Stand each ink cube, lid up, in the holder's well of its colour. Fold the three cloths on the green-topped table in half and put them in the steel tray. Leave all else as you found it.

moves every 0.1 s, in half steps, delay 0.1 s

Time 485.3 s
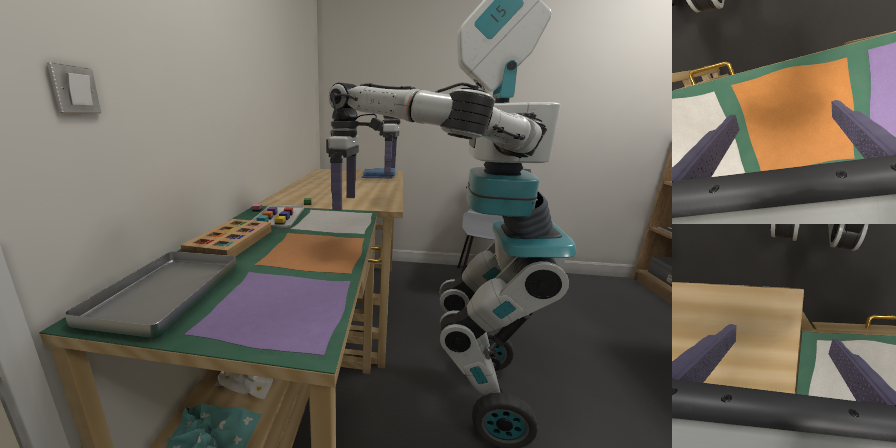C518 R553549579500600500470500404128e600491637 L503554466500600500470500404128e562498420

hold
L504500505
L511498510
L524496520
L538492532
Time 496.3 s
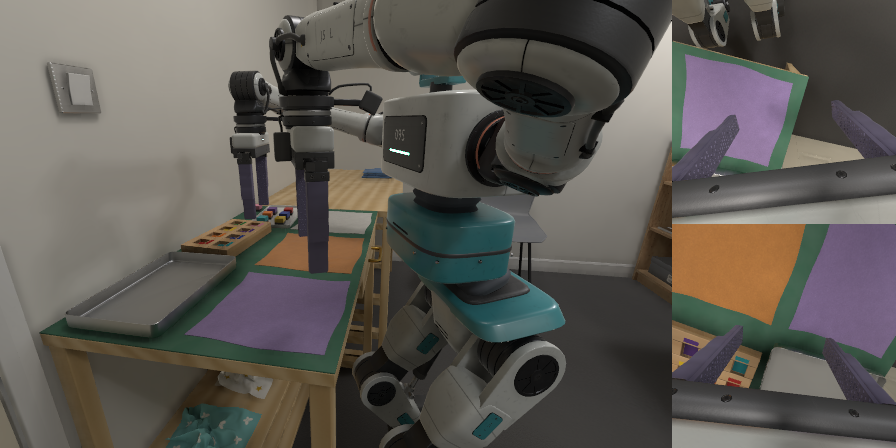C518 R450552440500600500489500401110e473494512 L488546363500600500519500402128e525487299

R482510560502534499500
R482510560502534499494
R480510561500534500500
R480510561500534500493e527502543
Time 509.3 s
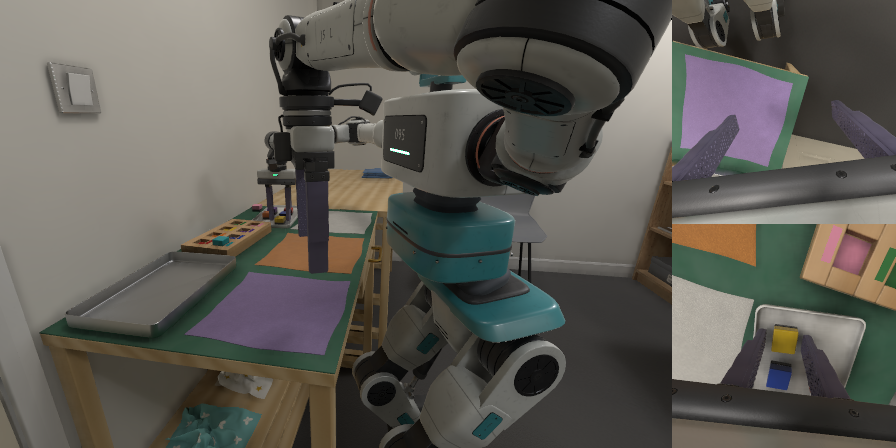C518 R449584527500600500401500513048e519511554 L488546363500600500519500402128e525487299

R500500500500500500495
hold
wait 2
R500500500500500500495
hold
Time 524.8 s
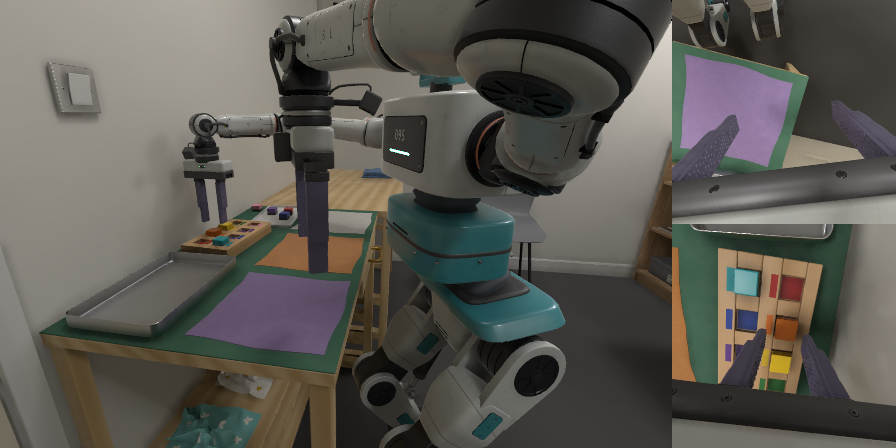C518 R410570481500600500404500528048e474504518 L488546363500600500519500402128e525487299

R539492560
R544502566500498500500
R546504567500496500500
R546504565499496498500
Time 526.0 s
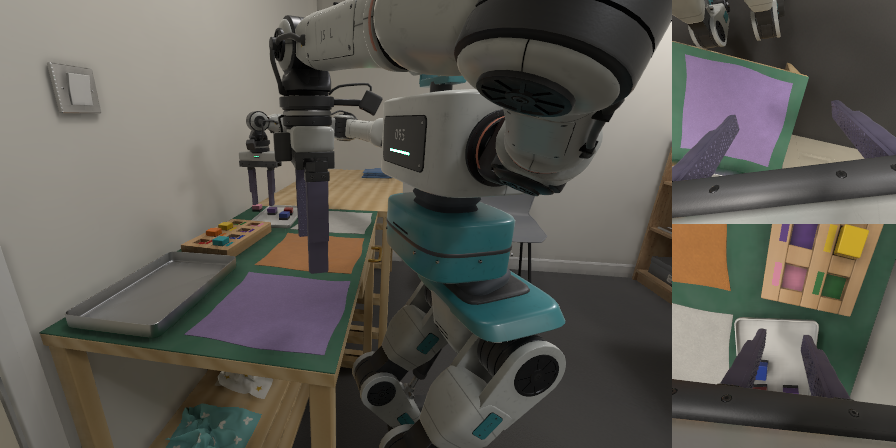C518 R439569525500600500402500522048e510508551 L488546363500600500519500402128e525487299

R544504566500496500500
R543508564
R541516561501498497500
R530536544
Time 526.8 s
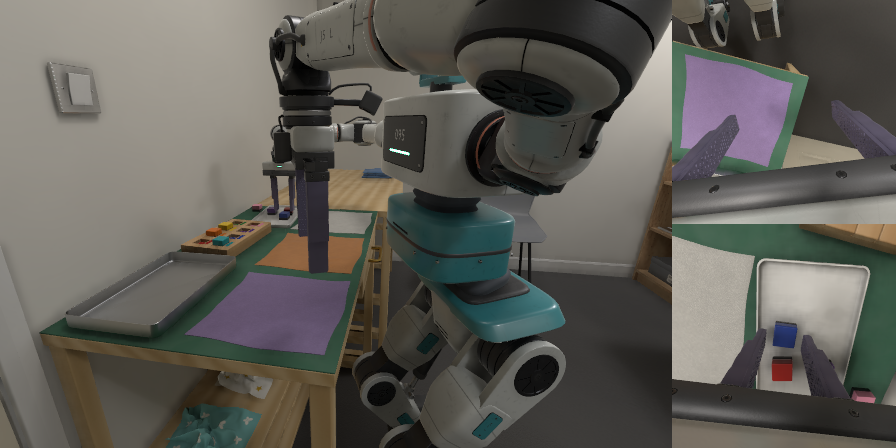C518 R451581542501600500402501520048e525512556 L488546363500600500519500402128e525487299

R500518500
R500508500
hold
hold
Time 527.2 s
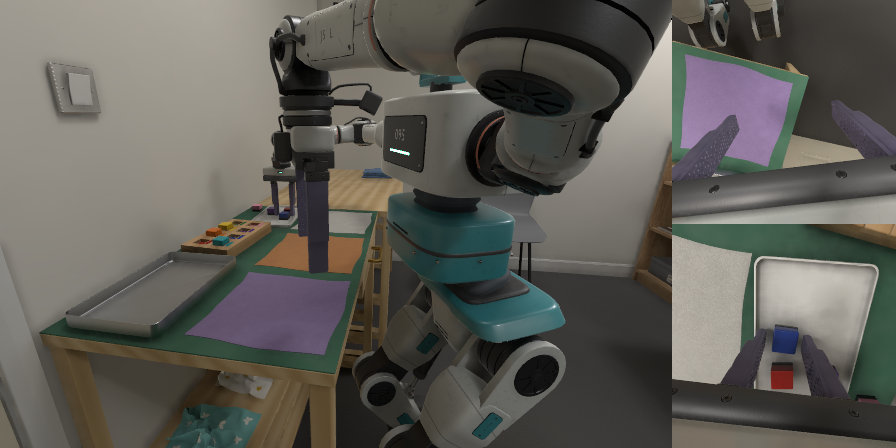C518 R451584542501600500402501520048e524512556 L488546363500600500519500402128e525487299

R500500500500500500495
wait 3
R500500500500500500495
hold
R500500500500500500495
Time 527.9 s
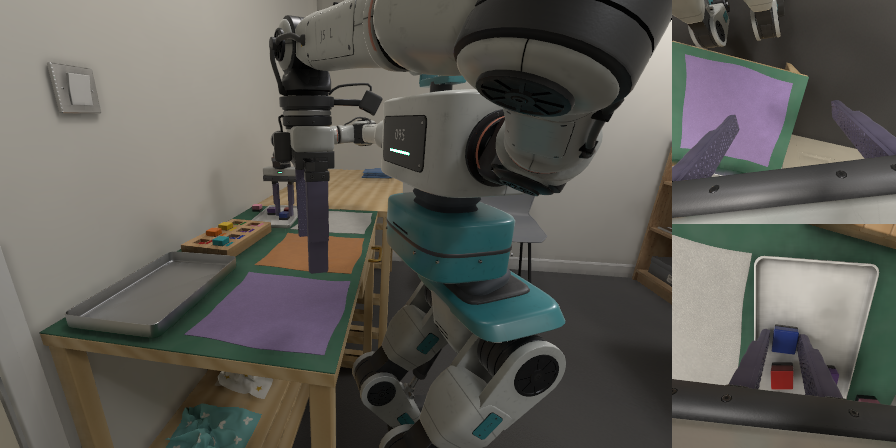C518 R451584542501600500402501520038e524512556 L488546363500600500519500402128e525487299

hold
R500500500500500500495
hold
hold
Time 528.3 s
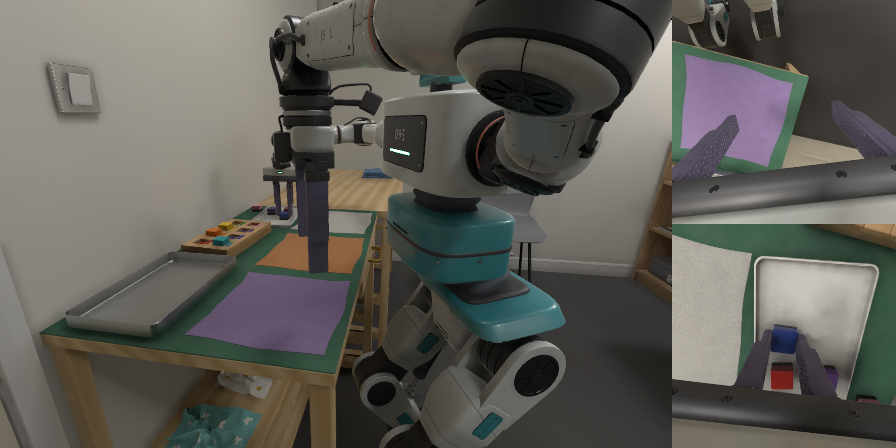C518 R451584542501600500402500520032e524512556 L488546363500600500519500402128e525487299

hold
R500492500500500500495
R500482500
R499466498
R499452498
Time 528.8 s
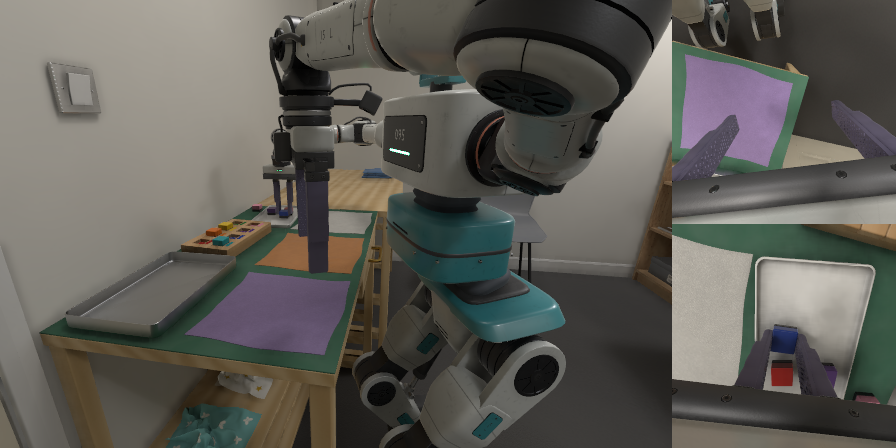C518 R451582542500600500402500520031e525512556 L488546363500600500519500402128e525487299

R498440494
R493436483
R485444461
R477460440500502500500
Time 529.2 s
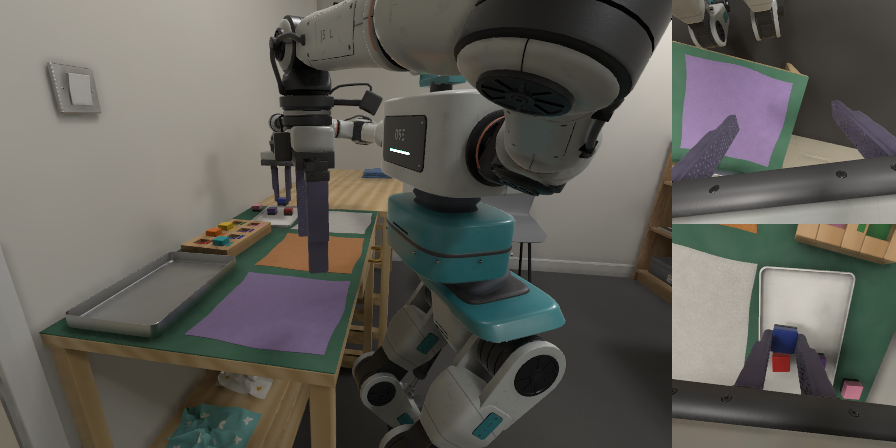C518 R450569539500600500402500520031e523511555 L488546363500600500519500402128e525487299

R470480430
R470496426500504500500
R469502422e451484478
R469502422498502501500e448482476
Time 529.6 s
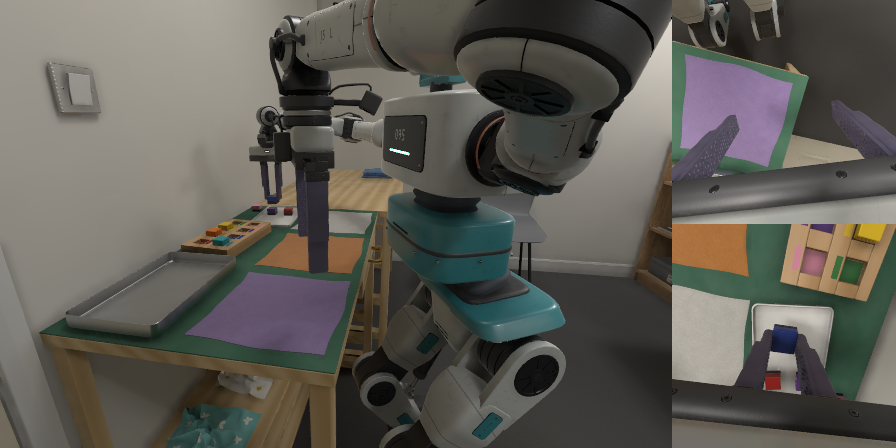C518 R444565524501600501403500522031e514509552 L488546363500600500519500402128e525487299

R469500422498504501500e450484474
R469502424e448486470
R468502425500502500500
R469502424500502500500
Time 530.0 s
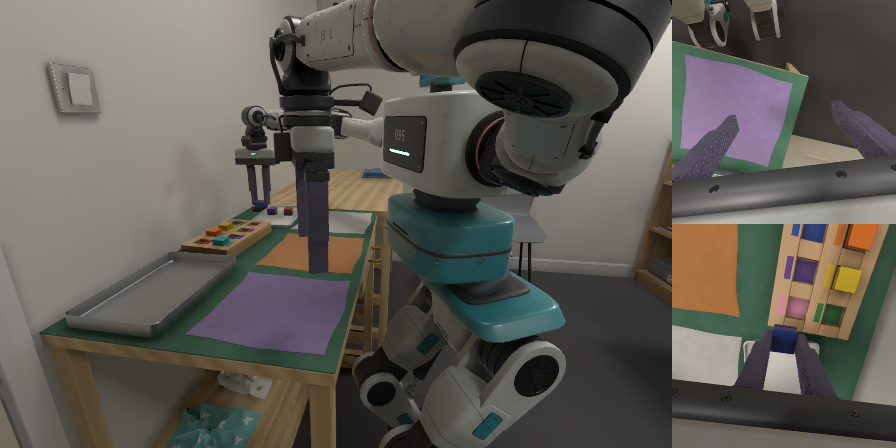C518 R437565507501600500403500524031e502505546 L488546363500600500519500402128e525487299

R471502423498504501500
R469500422
R467500423499502503500
R469504424501504502500
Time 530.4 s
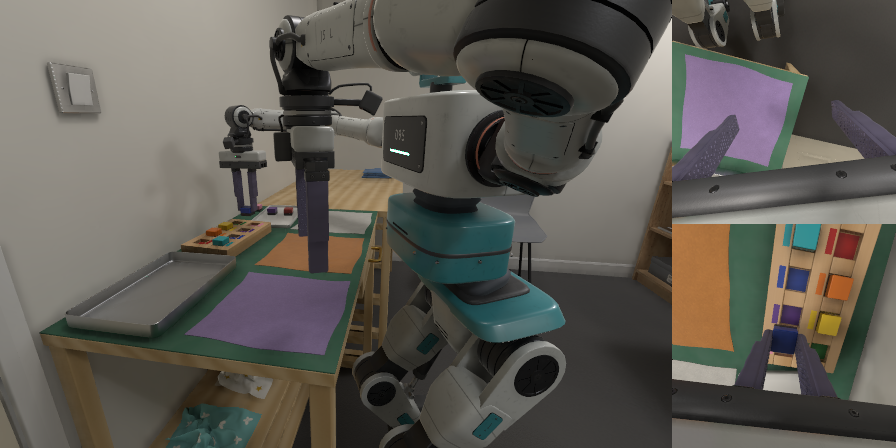C518 R430566490501600500404501526031e490503538 L488546364500600500519500402128e525487299

R471508428
R474514435500502500500
R483530460
R493542483
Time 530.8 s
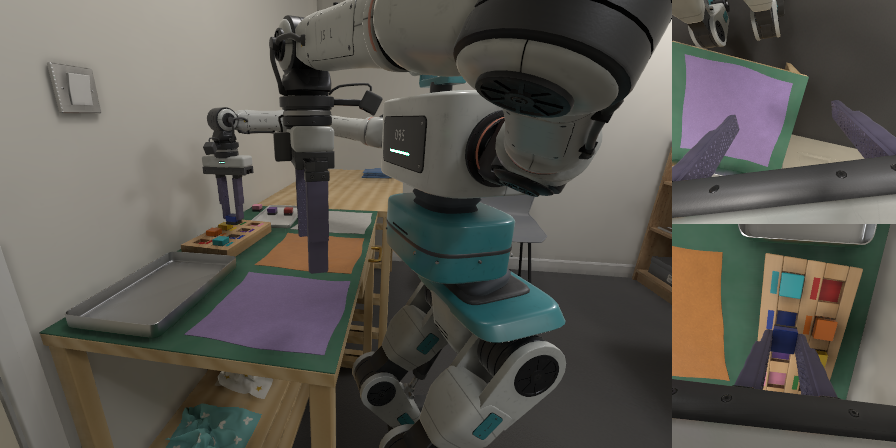C518 R424568475501600500404501528031e480502526 L488546363500600500519500402128e525487299

R498536496
R499524498e500500500
R500510500e500498500
Re500498500
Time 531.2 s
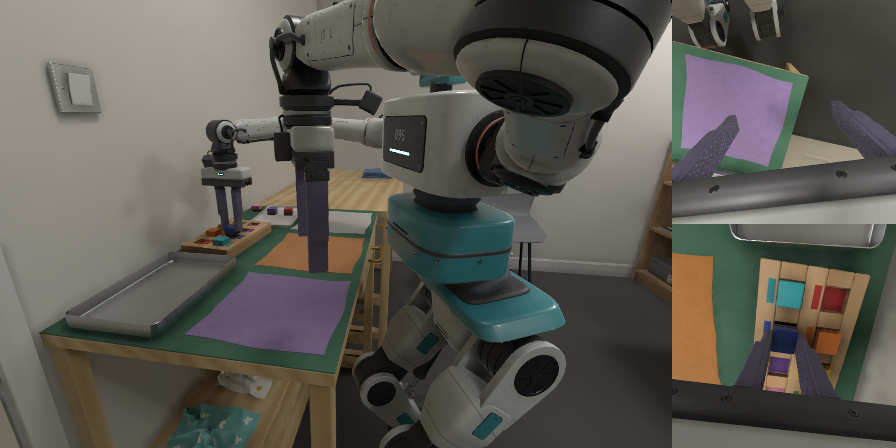C518 R423575474500600500404500529031e478505525 L488546363500600500519500402128e525487299

hold
hold
R500500500
R500504500
R500506500
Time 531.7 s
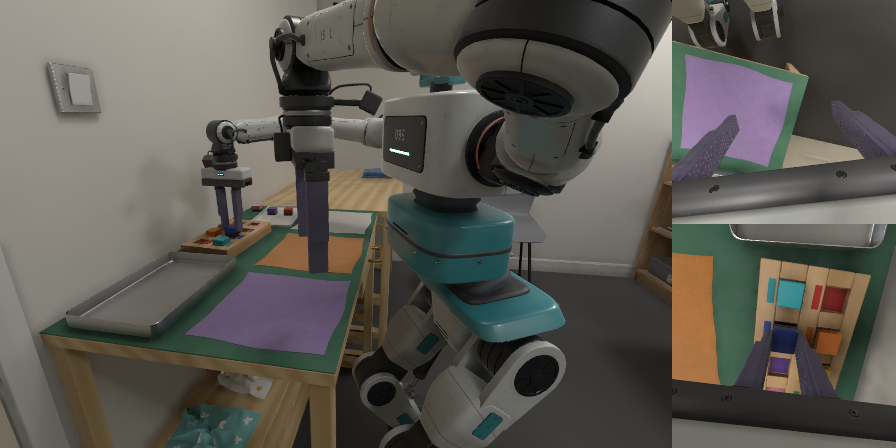C518 R423575474500600500404500529031e478504525 L488546363500600500519500402128e525487299

R500508500
R500508500
R500508500
R500506500
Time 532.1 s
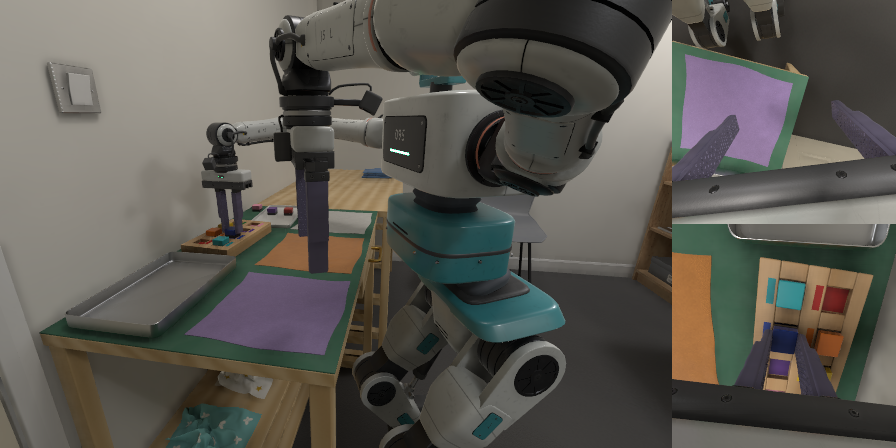C518 R423577474500600500404500529031e478505525 L488546363500600500519500402128e525487299

R500506500
R500508500
R500508500
R500506500
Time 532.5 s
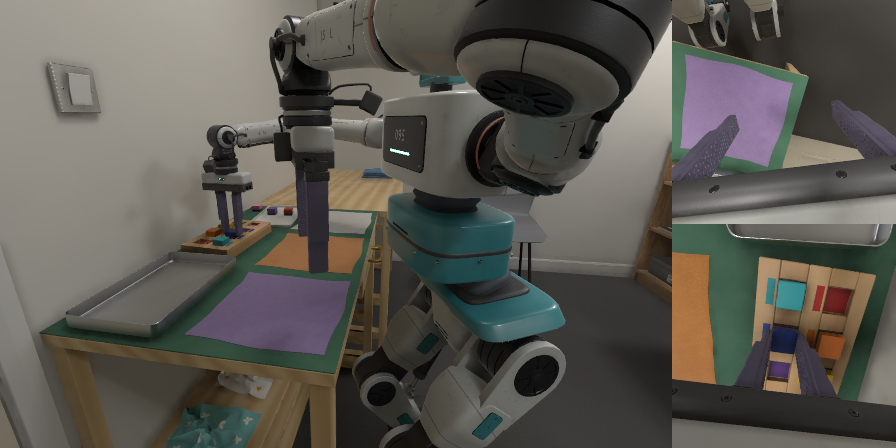C518 R423578474500600500404500529031e478506525 L488546363500600500519500402128e525487299

R500504500
hold
hold
R500502500500500500517
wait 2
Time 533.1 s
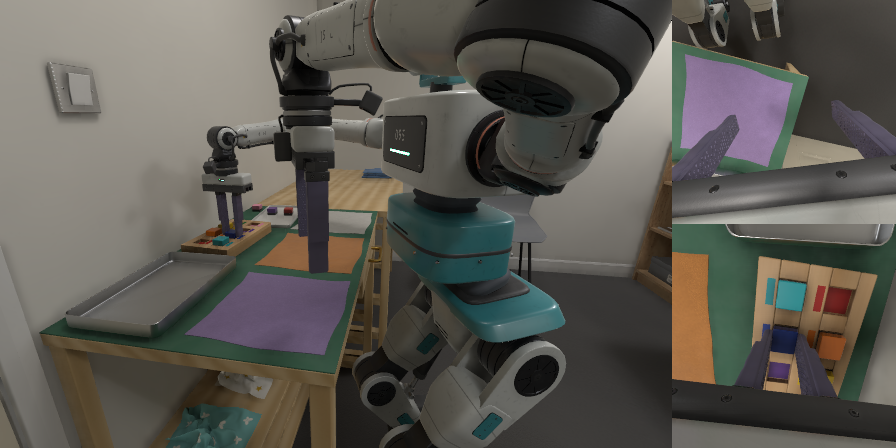C518 R423579474500600500404500529031e478506525 L488546363500600500519500402128e525487299

hold
hold
hold
R498492501
R498484501
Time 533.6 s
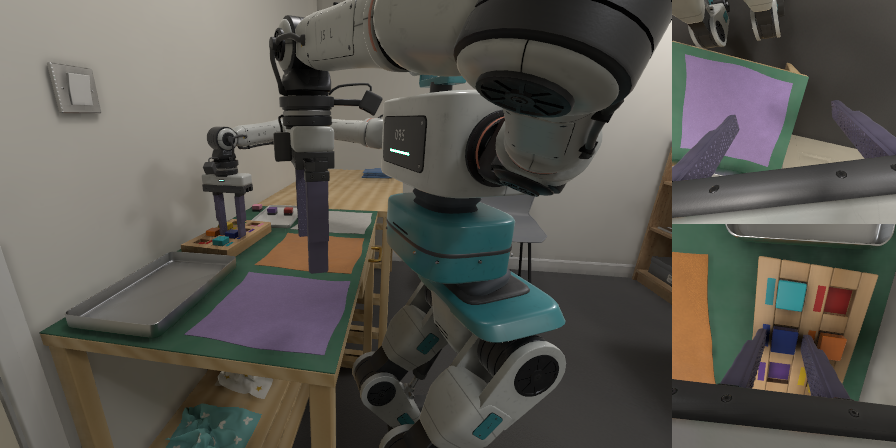C518 R423579474500600500404500529048e478506525 L488546363500600500519500402128e525487299

R500470500
R502460504
R507456517
R512458534500498500500
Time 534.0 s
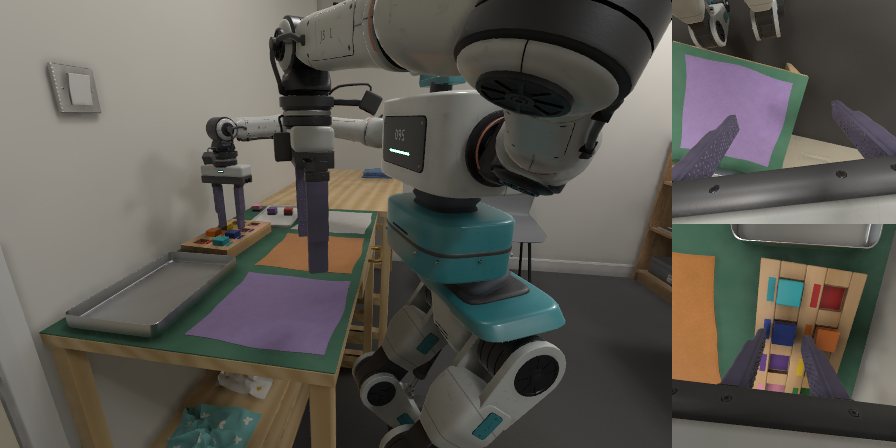C518 R424572475500600500404500529048e479504525 L488546363500600500519500402128e525487299

R519474555500496500500
R524492570500494500500
R527502578500492500500
R527502578500494500500
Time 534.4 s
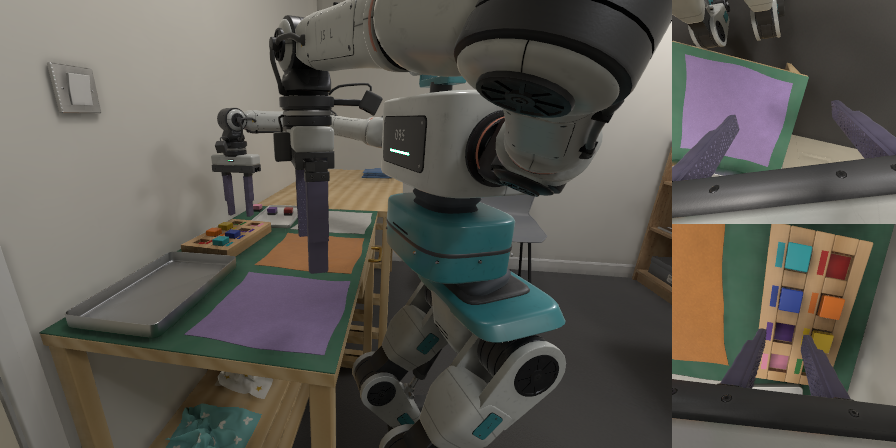C518 R428568488500600500403500525048e486503533 L488546363500600500519500402128e525487299

R529502577499494498500
R528504575501494497500
R527504578502494499500
R527502578500494500500
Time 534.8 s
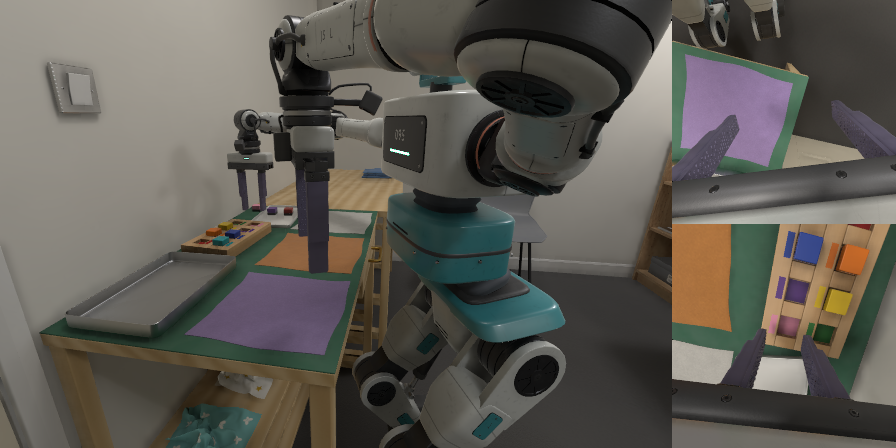C518 R434568504500600500402500520048e496505543 L488546363500600500519500402128e525487299

R527502578500494500500
R526502576502494499500
R526502576502494499500
R527502578500494500500
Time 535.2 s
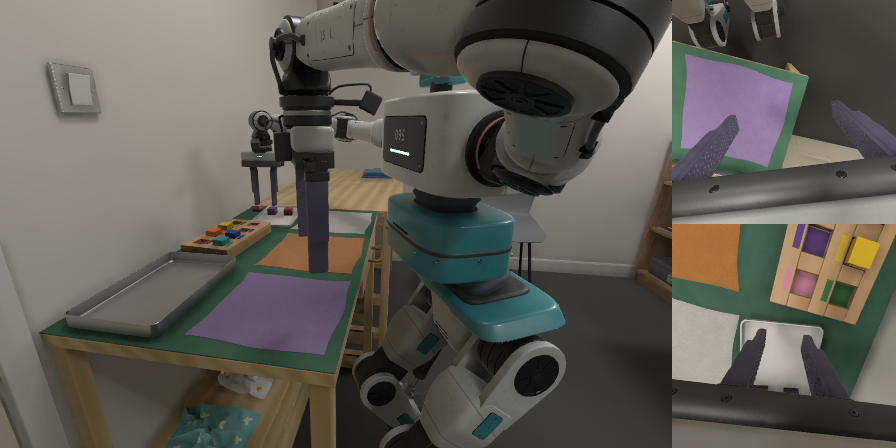C518 R440569521500600500401500516048e508508550 L488546363500600500519500402128e525487299

R528504580500494500500
R527504578502494499500
R526502576502494499500
R526502576500494500500
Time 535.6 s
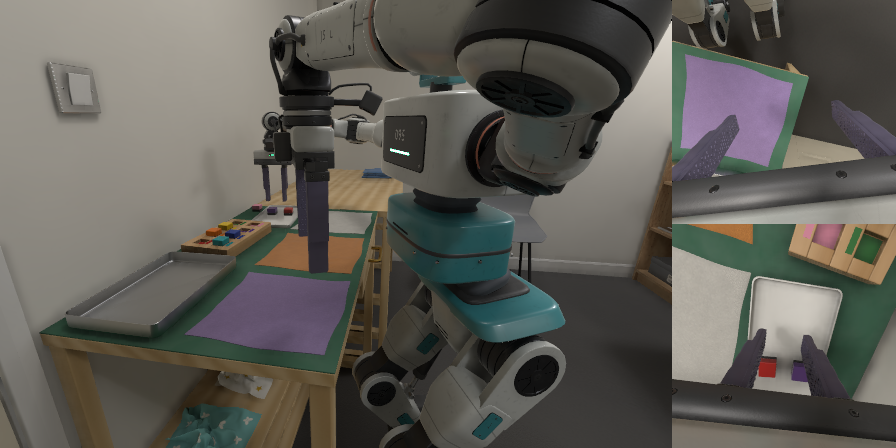C518 R446569538500600500401500511048e518510554 L488546363500600500519500402128e525487299

R527508578500494500500
R526516571502494499500
R518534551502496499500
R509550531
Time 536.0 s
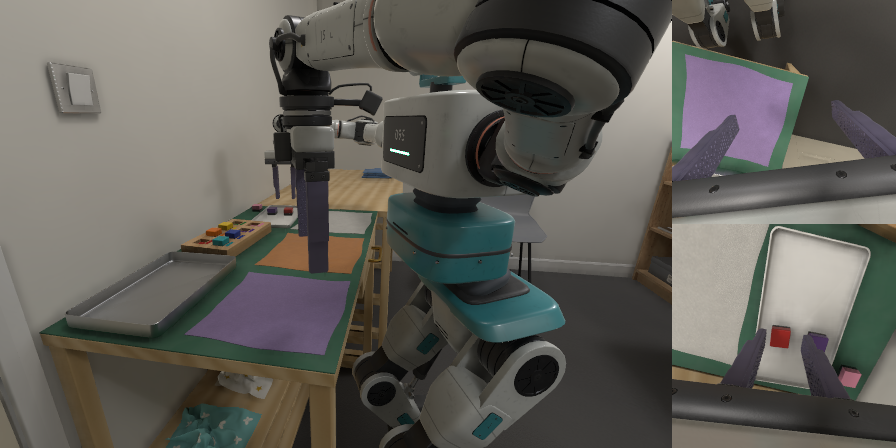C518 R452572554500600500400500507048e526511556 L488546364500600500519500402128e525487299

R504554514500498500500
R502546504
R502532499
R500520500
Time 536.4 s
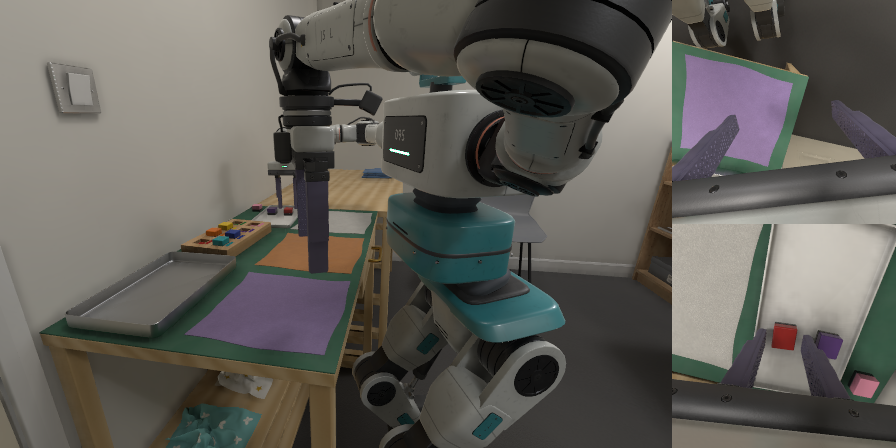C518 R453583557500600500400500505048e528512556 L488546363500600500519500402128e525487299

R500510500
hold
hold
R500500500500500500495
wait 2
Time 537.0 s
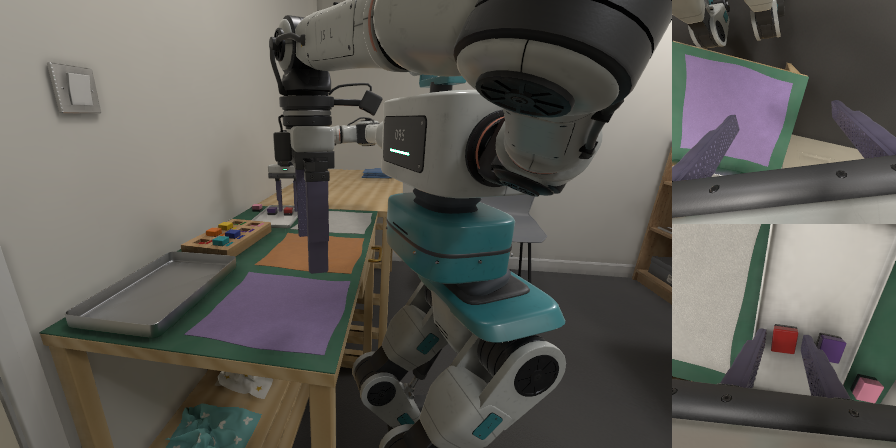C518 R453584557500600500400500505048e528512556 L488546363500600500519500402128e525487299

hold
R500500500500500500495
hold
R500500500500500500495
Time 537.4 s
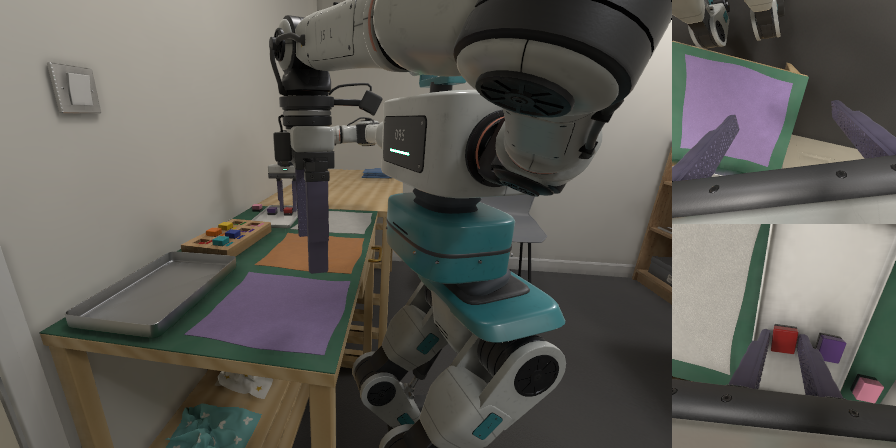C518 R453584557500600500400500505038e528512556 L488546363500600500519500402128e525487299

hold
R500500500500500500495
hold
hold
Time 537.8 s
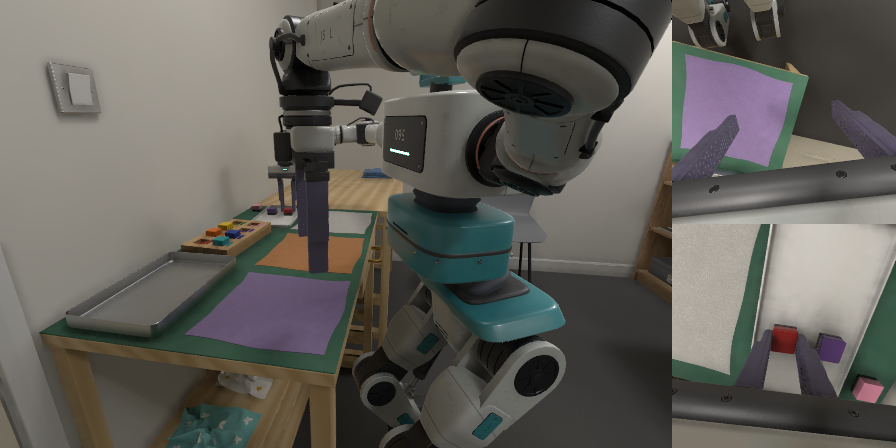C518 R453584557500600500400500505031e528512556 L488546363500600500519500402128e525487299

hold
R500492500500500500495
R500480500
R500464500
R499452498
R496440491
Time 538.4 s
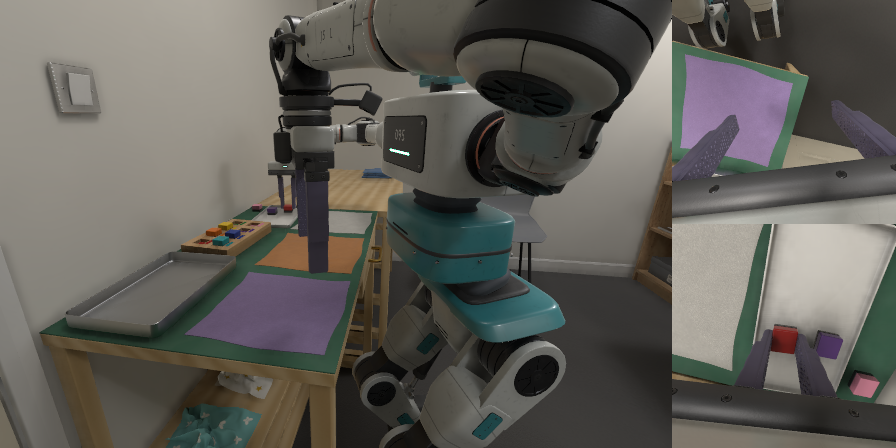C518 R453580557500600500400500505031e528512556 L488546363500600500519500402128e525487299

R490434482
R480444463502504499500
R468462442500506500500
R463482429499506498500
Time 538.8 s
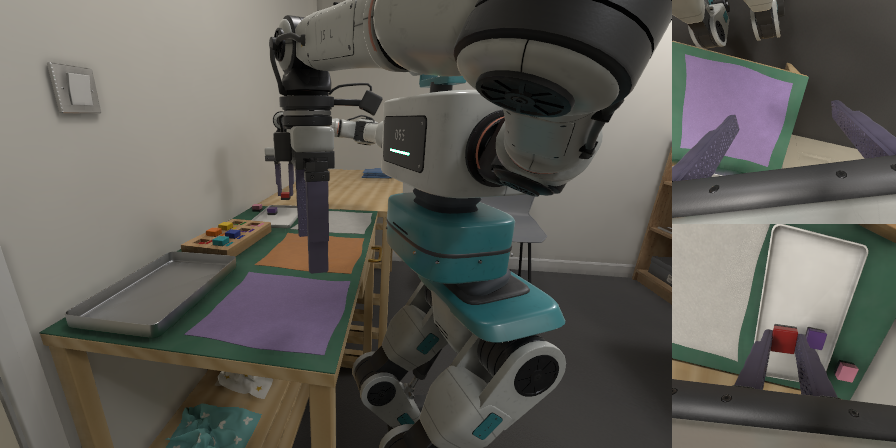C518 R450567552500600500400500507031e525511556 L488546363500600500519500402128e525487299

R461496425499506498500
R460502423500504500500
R460502423499504503500
R460500423498506501500
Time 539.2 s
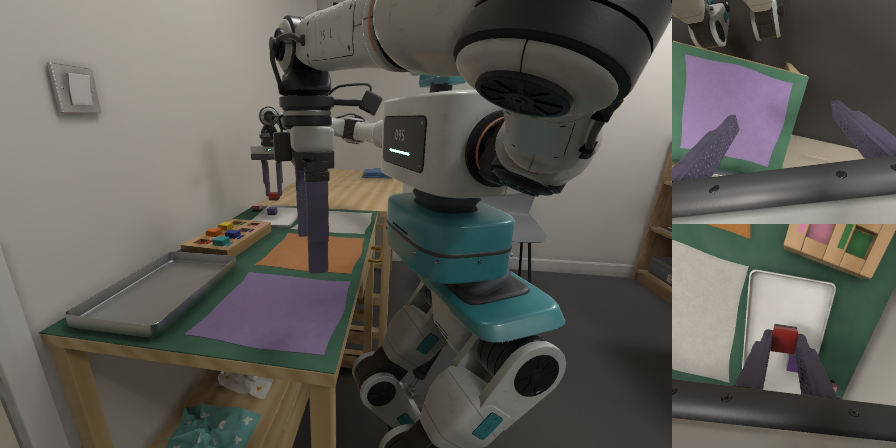C518 R442565537501600500401501511031e514510552 L488546363500600500519500402128e525487299

R461500425500506500500
R461502425500506500500e445486469
R461502425498506501500
R460500423499506503500
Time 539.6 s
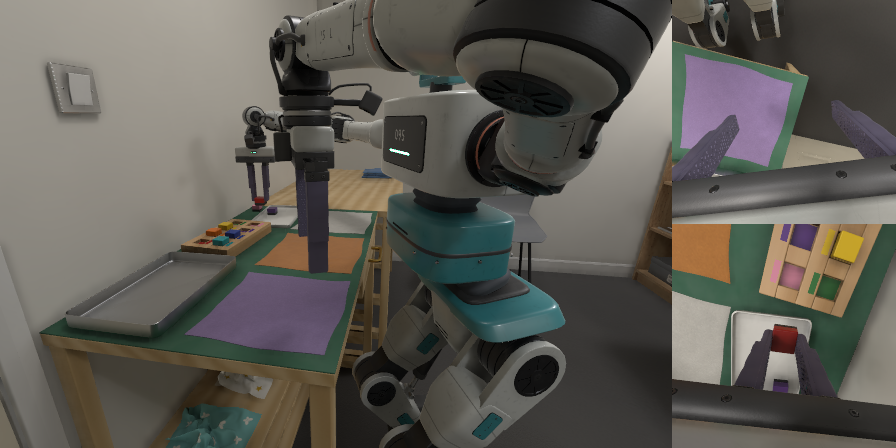C518 R434565520501600500401501515031e502508547 L488546363500600500519500402128e525487299

R460502423
R459500424500504500500
R461500425500506500500
R461502425500506500500
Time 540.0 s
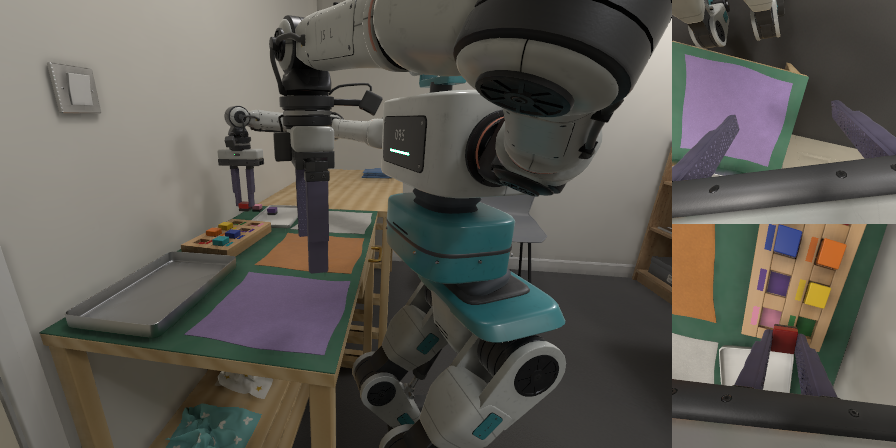C518 R425565503501600500402500519031e490506538 L488546363500600500519500402128e525487299

R461502425498506501500
R460500423499506503500
R460500422501506502500
R459502424500504500500
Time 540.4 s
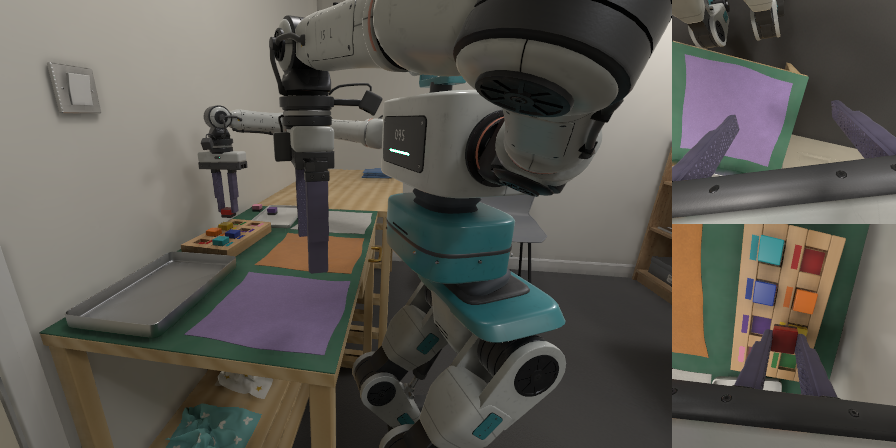C518 R416566487501600500403501524031e479506526 L488546363500600500519500402128e525487299

R459502426498504501500
R463506429499506503500
R469514437501506502500
R478530459
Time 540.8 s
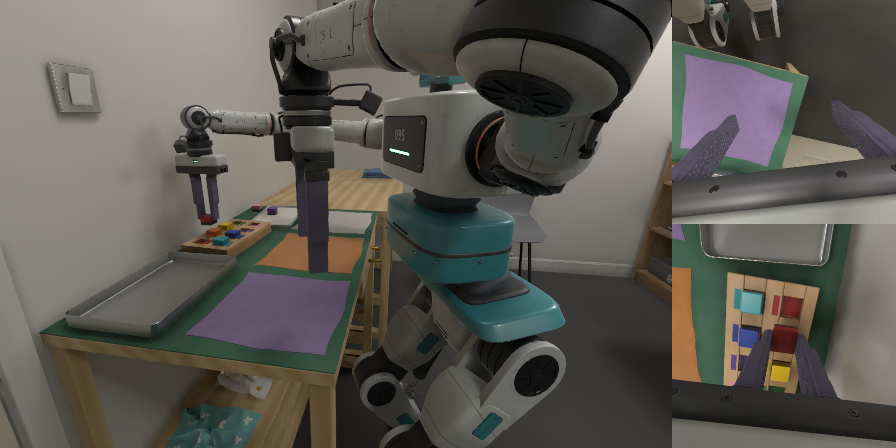C518 R407566471501600500404501528031e470506511 L488546363500600500519500402128e525487299

R489540481
R498536494
R500524500
hold
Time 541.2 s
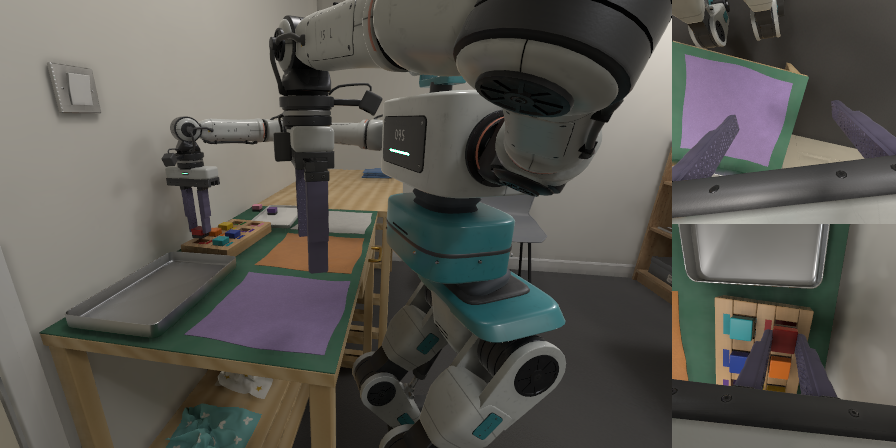C518 R404574465500600500404500529031e468509505 L488546364500600500519500402128e525487299

R501504502
hold
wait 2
R500502500
R500506500
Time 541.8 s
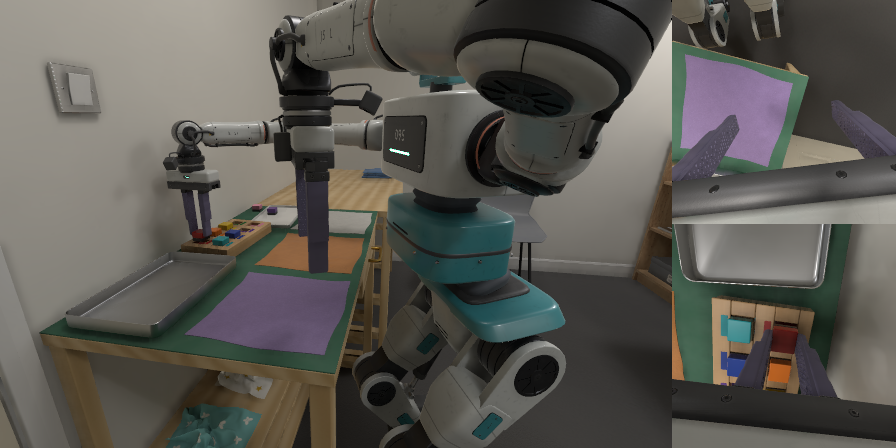C518 R405575465500600500404500529031e468509505 L488546363500600500519500402128e525487299

R498508501
R498508501
R499506498
R499506498
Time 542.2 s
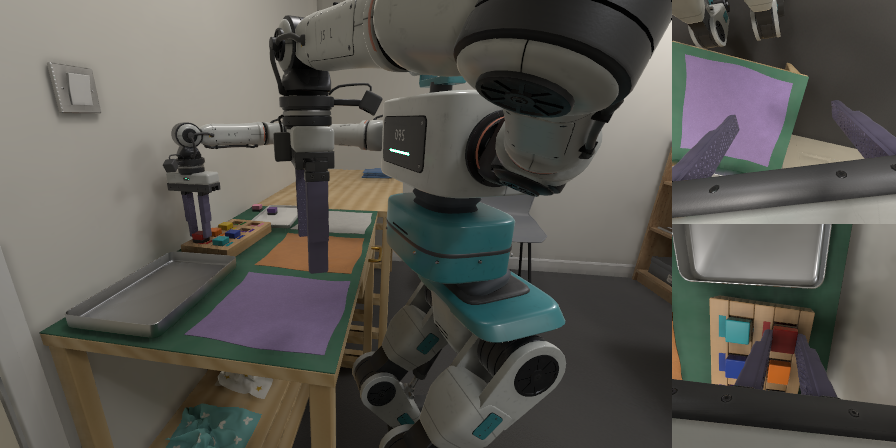C518 R404577465500600500404500529031e468510505 L488546363500600500519500402128e525487299

R500508500
R501508502
R500508500
R500506500
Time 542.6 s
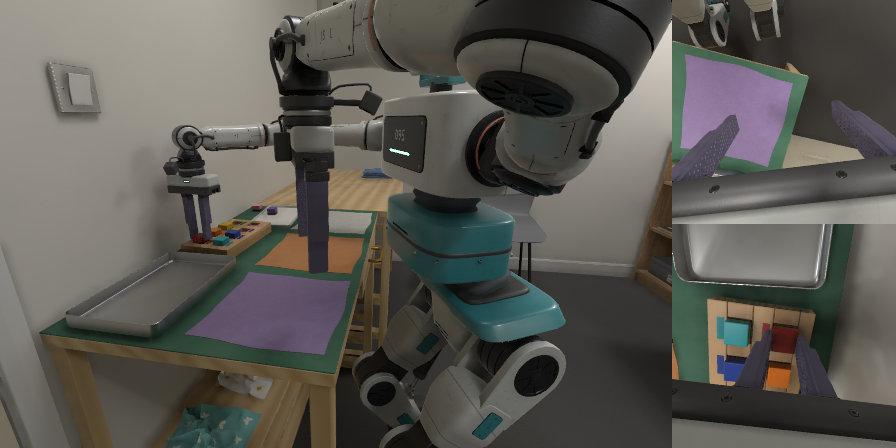C518 R404578465500600500404500529031e468511505 L488546363500600500519500402128e525487299

R500504500
hold
hold
R500502500500500500517
hold
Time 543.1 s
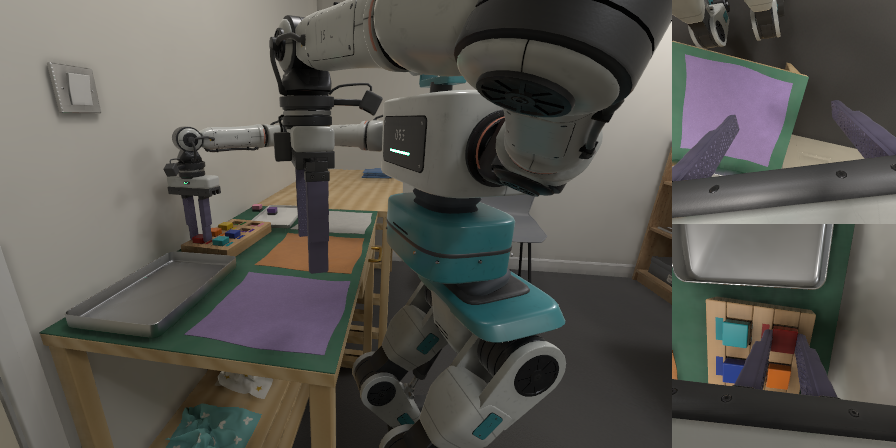C518 R404579465500600500404500529031e468511505 L488546363500600500519500402128e525487299

hold
hold
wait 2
R500492500
R500484500
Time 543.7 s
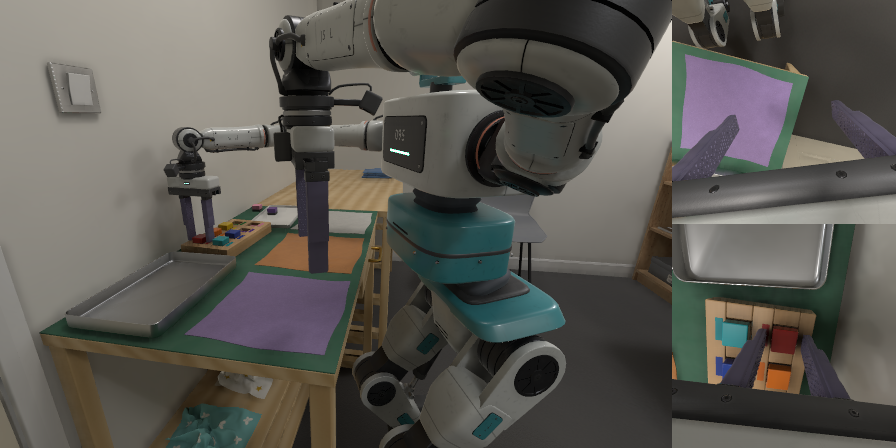C518 R404579465500600500404500529048e468511505 L488546363500600500519500402128e525487299

R500470500
R502458504
R506454519
R514458538500498500500
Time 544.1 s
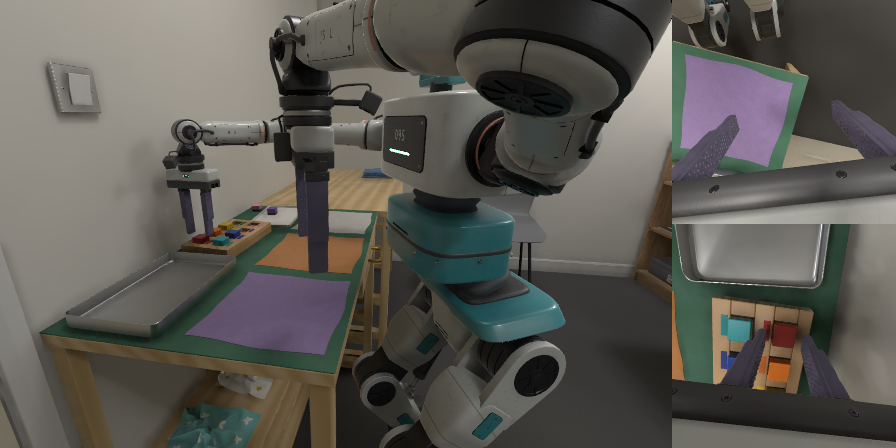C518 R404573465500600500404500529048e468509505 L488546363500600500519500402128e525487299

R520474557500496500500
R525492572e529494562
R527502578499496498500e534496564
R528504580
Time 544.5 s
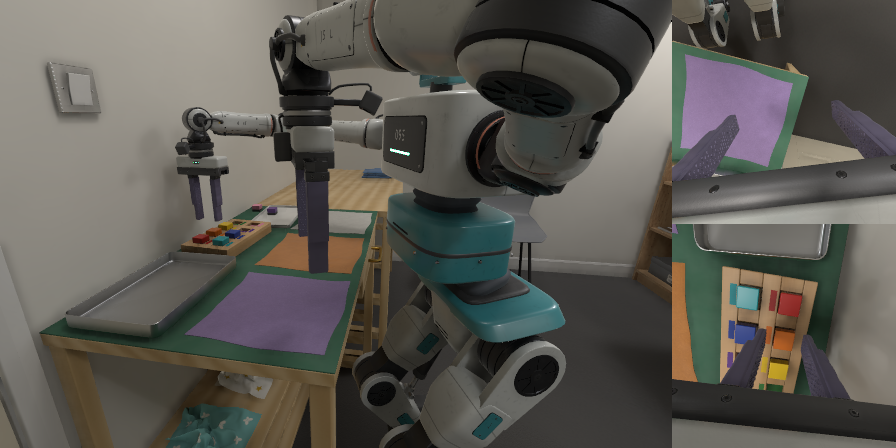C518 R408567477500600500404500527048e473506516 L488546363500600500519500402128e525487299

R528504580502496499500
R526502580502496499500
R526502580500496500500
R528502580500496500500
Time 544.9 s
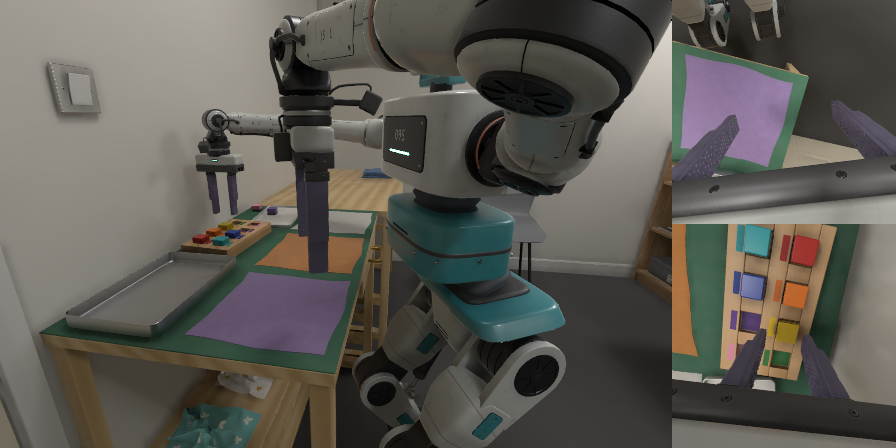C518 R414568494500600500403500524048e481506528 L488546363500600500519500402128e525487299

R528502580499496498500
R527502578499496498500
R528502580502496499500
R528502580502496499500
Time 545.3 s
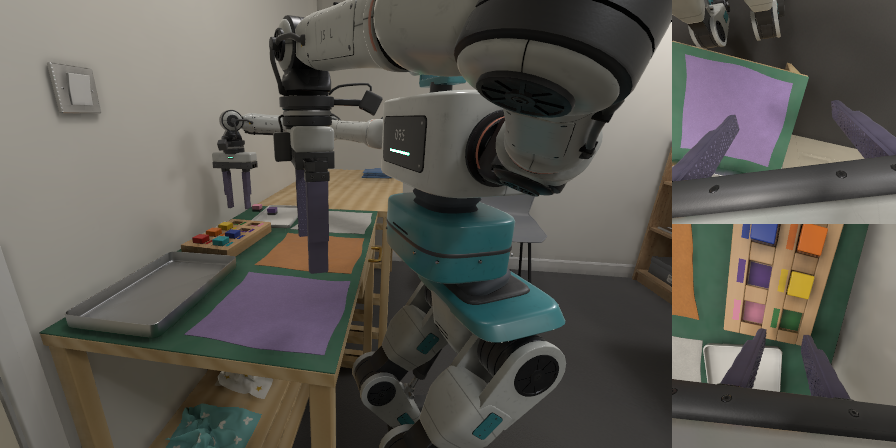C518 R420568511500600499402500521048e490508538 L488546363500600500519500402128e525487299

R528502580500496500500
R528502580500496500500
R528502580502496499500
R526502580502496499500
